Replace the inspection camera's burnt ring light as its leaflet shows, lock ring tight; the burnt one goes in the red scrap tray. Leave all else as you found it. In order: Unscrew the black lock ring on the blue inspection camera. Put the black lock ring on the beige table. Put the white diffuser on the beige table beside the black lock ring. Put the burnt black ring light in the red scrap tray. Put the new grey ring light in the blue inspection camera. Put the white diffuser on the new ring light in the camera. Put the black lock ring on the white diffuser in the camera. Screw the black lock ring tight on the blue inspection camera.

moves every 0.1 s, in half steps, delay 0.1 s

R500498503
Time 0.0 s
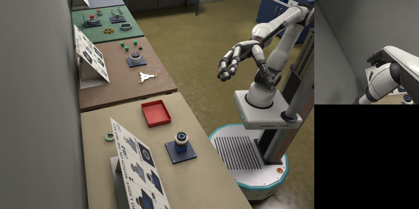C542 R576614414498534406406467490136t521485675i530648677m506649678r482650673l460647646e683612548

B502503500
B508510500
B516521500
B523531500
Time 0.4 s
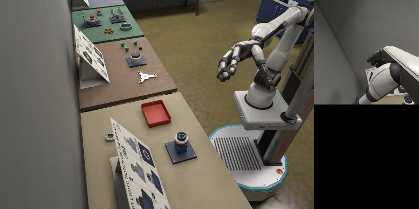C542 R574613412498534406406467490136t521485675i530648677m506649678r482650673l460647646e682612547

B529538500
B533544500
B536548501
B538550501
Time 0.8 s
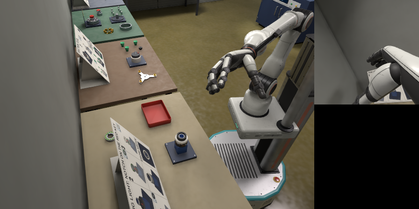C542 R559614391498534406406467490136t521485675i530648677m506649678r482650673l460647646e666612525

B538550500
B536547500
B531542500
R501498504 B526535500
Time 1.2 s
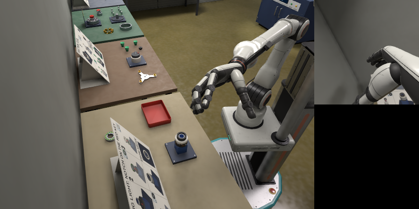C542 R544614370498534406406467490136t521485675i530648677m506649678r482650673l460647646e651612504

B519525500
B512515500
hold
hold
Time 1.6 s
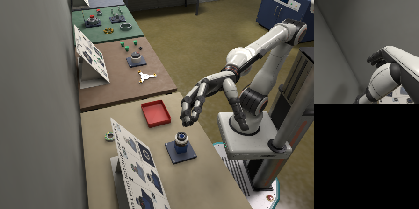C542 R538614362499534406406467489136t521485675i530648677m506649678r482650673l460647646e645612496

B500500500
hold
Ri501500500m501500500r500485502l500497502
Ri503500500m502500500r501441491l502469509
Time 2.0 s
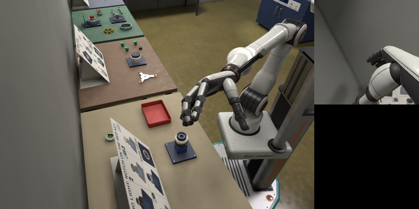C542 R538614362498534406406467490136t521485675i530648677m506649678r482649673l460647646e645612497

Rm503500500r502416458l509424494
Ri503501500r503429424l511413455
Rr501467433l506445432
Rr501494464l502484451
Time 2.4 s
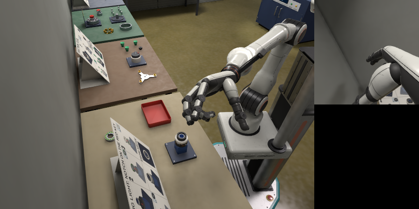C542 R538614362498534406406467490136t521484675i534649677m509649678r485557604l470553608e645612497

Rl499502478
Ri500499500r501500498l501501494
R498496504501498502500t500506502i500494501m500494500l501501495
R494492512505496504500t500511502i500489501m500488500
